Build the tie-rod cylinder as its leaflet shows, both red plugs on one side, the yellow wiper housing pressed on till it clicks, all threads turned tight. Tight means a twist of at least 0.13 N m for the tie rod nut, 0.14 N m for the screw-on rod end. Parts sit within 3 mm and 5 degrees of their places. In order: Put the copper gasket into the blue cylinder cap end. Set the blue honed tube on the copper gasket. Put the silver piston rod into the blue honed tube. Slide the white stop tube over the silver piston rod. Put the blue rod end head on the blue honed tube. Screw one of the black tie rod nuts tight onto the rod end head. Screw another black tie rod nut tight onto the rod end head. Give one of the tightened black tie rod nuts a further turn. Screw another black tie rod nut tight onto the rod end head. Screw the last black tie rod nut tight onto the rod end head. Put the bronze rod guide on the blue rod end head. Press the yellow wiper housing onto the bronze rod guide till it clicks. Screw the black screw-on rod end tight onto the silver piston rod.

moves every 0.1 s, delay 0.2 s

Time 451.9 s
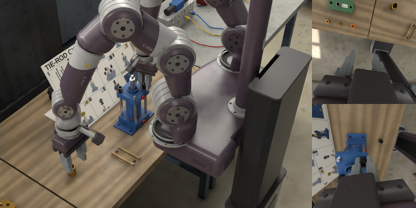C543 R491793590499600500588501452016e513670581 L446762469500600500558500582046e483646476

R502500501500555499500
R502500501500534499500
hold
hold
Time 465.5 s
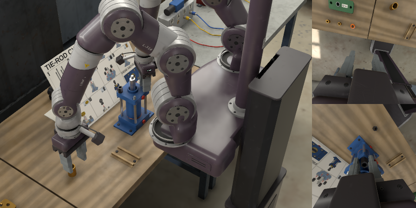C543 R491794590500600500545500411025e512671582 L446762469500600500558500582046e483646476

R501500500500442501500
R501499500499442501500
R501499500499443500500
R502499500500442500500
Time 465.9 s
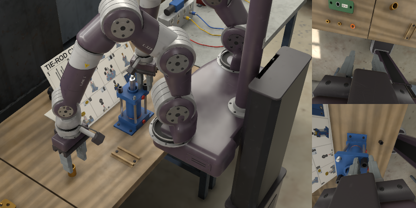C543 R491794590500600500597500477025e512671582 L446762469500600500558500582046e483646476

R502499500500441500500
R502499500500442500500
R501500500500442500500
R501500500499442500500
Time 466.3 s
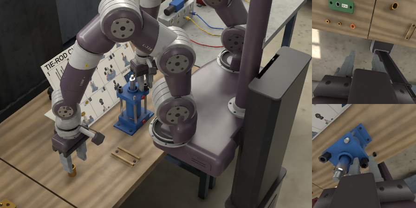C543 R491794590500600500580500560025e512671582 L446762469500600500558500582046e483646476

R501499500499442500500
R502499500500442501500
R502499500500442501500
R501499500500442500500
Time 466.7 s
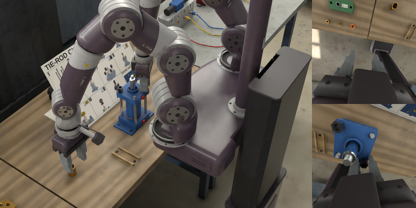C543 R491794590500600500517500599025e512671582 L446762469500600500558500582046e483646476

R501499500500442500500
R501500500499442500500
R501500500499442501500
R501499500500442501500
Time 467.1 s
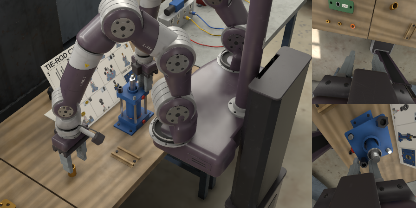C543 R491794590500600500428500569025e512671582 L446762469500600500558500582046e483646476

R502499500500442501500
R501499499500442501500
R501499500500446500475
R501499500500466500500
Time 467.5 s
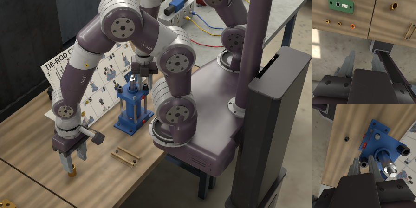C543 R492794590500600500401500489025e512671582 L446762469500600500558500582046e483646476

R501499500500488500500
hold
R502499500500504500500
R502499500500523500500
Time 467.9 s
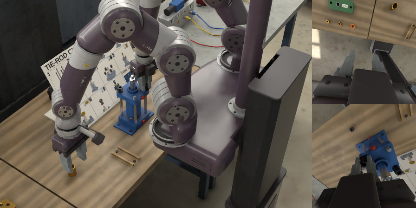C543 R491794590500600500420500440016e512671581 L446762469500600500558500582046e483646476

R502499500500543500500
R501499500500552500500
R501499500500554500500
R501499500501555500500
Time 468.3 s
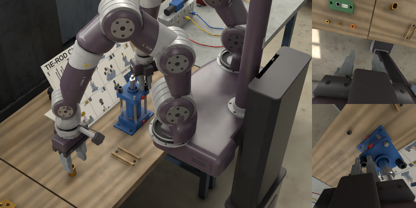C543 R491794590500600500405500470016e512671582 L446762469500600500558500582046e483646476

R501499500501555500500
R501499500500554499500
R501499500500554499500
R501499500500554499500
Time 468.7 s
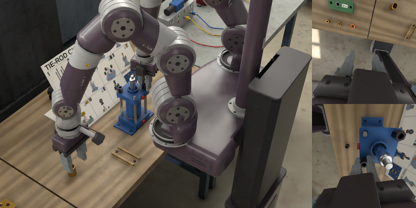C543 R492794590499600500413500549016e512671582 L446762469500600500558500582046e483646476

R501499500500555499500
R501499500500554499500
R501499500500554499500
R501499501500554499500
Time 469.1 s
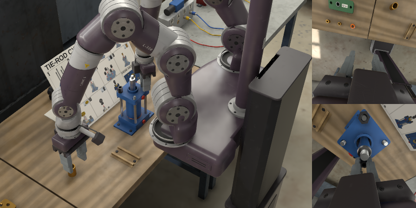C543 R492794590499600500476500597016e512671582 L446762469500600500558500582046e483646476

R501499501500555499500
R501499501500554499500
R501499501500555499500
R501499501499555499500
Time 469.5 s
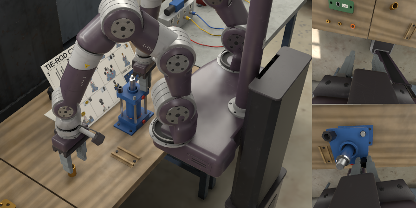C543 R492794590499600500554500584016e512671582 L446762469500600500558500582046e483646476

R501499501499554499500
R501499501500554499500
R501499501500553500500
R501499501500545500500
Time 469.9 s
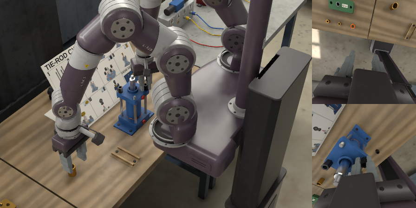C543 R491794590499600500598500518016e512671582 L446762469500600500558500582046e483646476

R501499501500536500500
R501499501500532499500
R501499501500531499500
R502499501500531500500
